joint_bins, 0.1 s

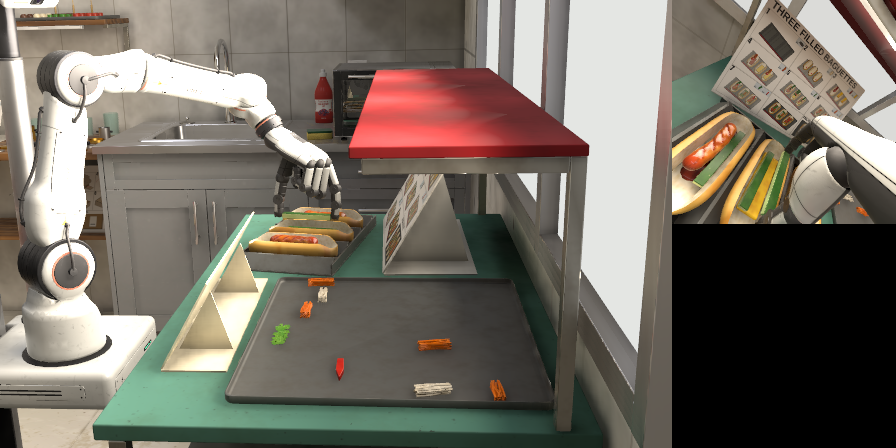R joints -48 5 100 -59 74 51, 513 326 88, -1 -9 -100, 98 -19 0, 78, tips 20 -2 177, 21 131 178, 9 64 89, -14 61 79, -31 60 72. Torso joints 341. Base. Camera 720 -1406 540, -8 96 -27, 100 8 -2

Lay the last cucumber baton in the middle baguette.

128 129 130 128 125 131 117 128 128 128 128 128 128 128 128 128 128 128 128 128 128 128 128 128 128 128
